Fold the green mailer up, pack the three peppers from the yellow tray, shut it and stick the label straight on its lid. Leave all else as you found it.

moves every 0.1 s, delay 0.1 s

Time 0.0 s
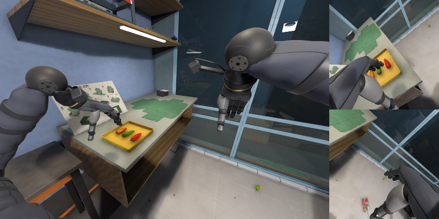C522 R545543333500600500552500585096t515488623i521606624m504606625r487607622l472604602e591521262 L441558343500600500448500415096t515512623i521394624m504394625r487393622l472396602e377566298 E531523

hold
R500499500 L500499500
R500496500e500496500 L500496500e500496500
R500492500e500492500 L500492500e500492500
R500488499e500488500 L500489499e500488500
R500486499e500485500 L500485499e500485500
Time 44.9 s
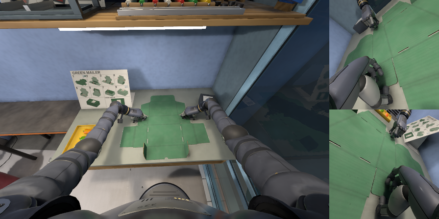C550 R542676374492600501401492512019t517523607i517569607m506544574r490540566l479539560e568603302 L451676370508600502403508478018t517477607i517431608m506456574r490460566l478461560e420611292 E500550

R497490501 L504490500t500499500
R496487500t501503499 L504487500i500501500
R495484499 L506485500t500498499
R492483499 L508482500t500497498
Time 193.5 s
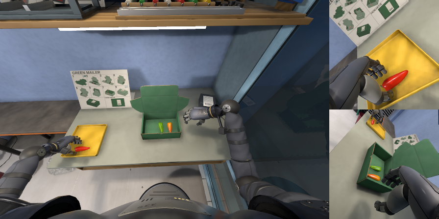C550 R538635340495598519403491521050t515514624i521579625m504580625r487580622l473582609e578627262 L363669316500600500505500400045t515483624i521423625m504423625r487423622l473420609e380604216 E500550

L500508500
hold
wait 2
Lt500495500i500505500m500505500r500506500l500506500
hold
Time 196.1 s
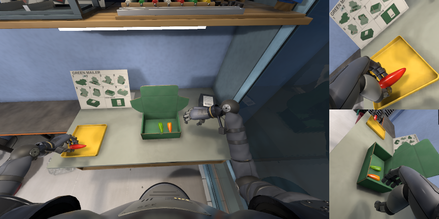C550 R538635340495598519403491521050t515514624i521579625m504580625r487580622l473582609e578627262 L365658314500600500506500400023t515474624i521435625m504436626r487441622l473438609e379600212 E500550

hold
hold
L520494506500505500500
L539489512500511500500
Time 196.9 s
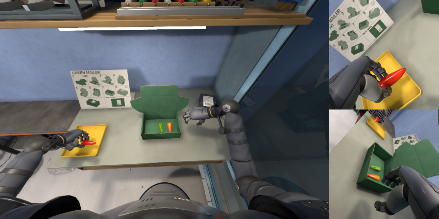C550 R538635340495598519403491521050t515514624i521579625m504580625r487580622l473582609e578627262 L383653320499600500488500401023t515474624i521435625m504436626r487441622l473438609e377600216 E500550

L546487514500513499500e498504522
L547488514500513499500e500506524
L547488514500513500500e500507527
L547487514500513500500e502508530
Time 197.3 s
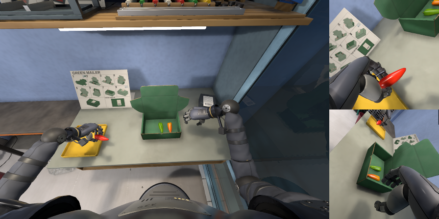C550 R538635340495598519403491521050t515514624i521579625m504580625r487580622l473582609e578627262 L406648326500600500467500406023t515474624i521435625m504436626r487441622l473438609e376603229 E500550

L546487514500513499500t500490498m501505498
L547489514500514499500
L547492515500515499500
L547494516500515500500
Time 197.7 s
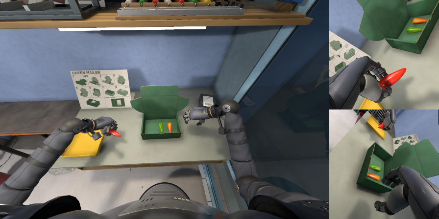C550 R538635340495598519403491521050t515514624i521579625m504580625r487580622l473582609e578627262 L426643332500600500448500414023t515474624i521435625m504436625r487441622l473438609e380607244 E500550

L547496517500515500500
L548498517500516499500
L548500517500517499500
L547500517501517500500e529511537
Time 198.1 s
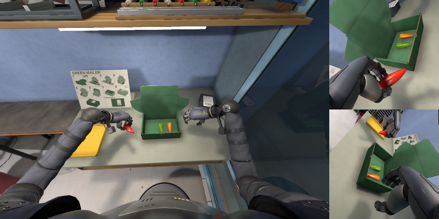C550 R538635340495598519403491521050t515514624i521579625m504580625r487580622l473582609e578627262 L446641339500600499430499429023t515474624i521435625m504436625r487441622l473438609e389612261 E500550

L547499517501517500500e531509536
L547500517500517499500
L546504518500516499500
L542512518500514500500
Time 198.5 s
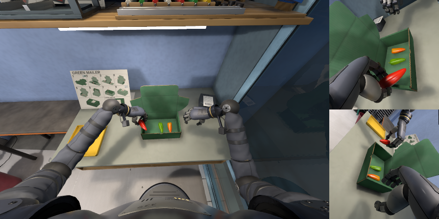C550 R538635340495598519403491521050t515514624i521579625m504580625r487580622l473582609e578627262 L464641346500600500416500446023t515474624i521435625m504436625r487441622l473438609e399614273 E500550

L531525517500511500500
L518537517501507499500
L507545515
L500546512
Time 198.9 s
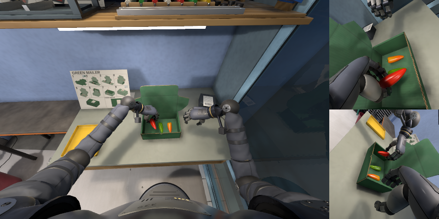C550 R538635340495598519403491521050t515514624i521579625m504580625r487580622l473582609e578627262 L478651354500600499408500462023t515474624i521435625m504436625r487441622l473438609e411615282 E500550

L498538507
L499528502
L500519500
L499514499
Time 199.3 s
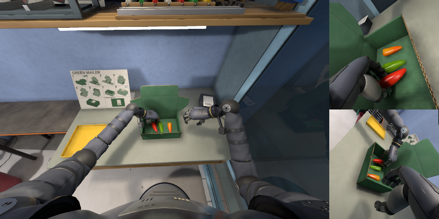C550 R538635340495598519403491521050t515514624i521579625m504580625r487580622l473582609e578627262 L478669357500600500408500462023t515474624i521435625m504436625r487441622l473438609e417618282 E500550

L499507500
hold
hold
Lt501493499i500505499m500504499
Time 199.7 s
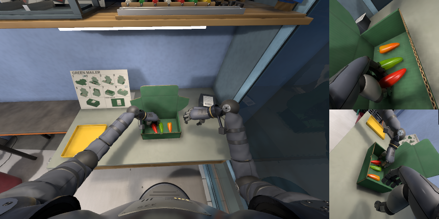C550 R538635340495598519403491521050t515514624i521579625m504580625r487580622l473582609e578627262 L478671357500600500408500462023t515474624i521435625m504436625r487441622l473438609e417618281 E500550

Lt500498500i500502500m500501500
Lt500501500i500499500m500499500r500499500l500499500
Lt500502500i500498500m500498500r500497500l500497500
Lt500503500i500496500m500496500r500496500l500496500
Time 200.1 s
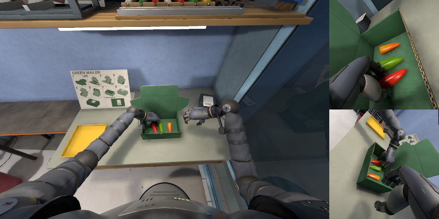C550 R538635340495598519403491521050t515514624i521579625m504580625r487580622l473582609e578627262 L478671357500600500408500462027t514476624i521434626m504435626r487440622l473437609e417618281 E500550

Lt500504500i500496500m500496500r500495500l500495500
Lt500509500i500489500m500488500r500488500l500487500
Lt500507500r501489500l500486500
Lr500490500l500489500
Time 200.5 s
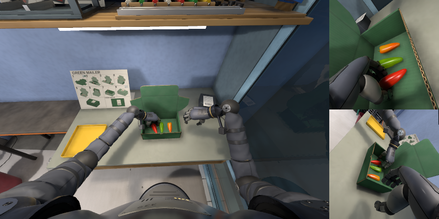C550 R538635340495598519403491521050t515514624i521579625m504580625r487580622l473582609e578627262 L478671357500600500408500462042t514483625i521426626m504426626r487431622l473427609e417618281 E500550

Lt501501500r500492499
hold
Lr500497500
L500497500
